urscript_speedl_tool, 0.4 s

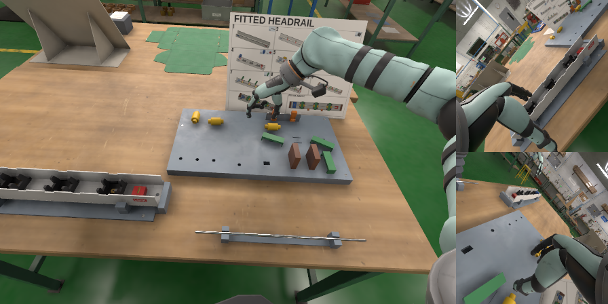R 109 382 461, -1 100 0, -100 -1 1, 37, tips 12 6 104, 13 73 105, 5 37 62. L -430 333 154, 0 100 0, -13 0 -99, 81, tips 13 10 103, 18 -89 104, 3 -90 105. Base. Head -18 42. Camera 465, 3 76 65, 100 -4 0

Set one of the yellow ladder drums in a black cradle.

speedl(in_tool([-0.074, -0.111, 0.045, 0.00, 0.00, 0.00]), a=5) # right
rq_move(139) # right
set_thumb([0.000, 0.000, 0.000]) # right
set_index([0.000, 0.000, 0.000]) # right
set_middle([0.000, 0.000, 0.000]) # right
speedl(in_tool([0.001, -0.001, 0.000, 0.00, 0.00, 0.00]), a=5) # left
rq_move(0) # left
set_thumb([0.000, 0.000, 0.000]) # left
set_index([0.000, 0.000, 0.000]) # left
set_middle([0.000, 0.000, 0.000]) # left
set_base([0.000, 0.000, 0.000])
set_head([0.00, 0.00])
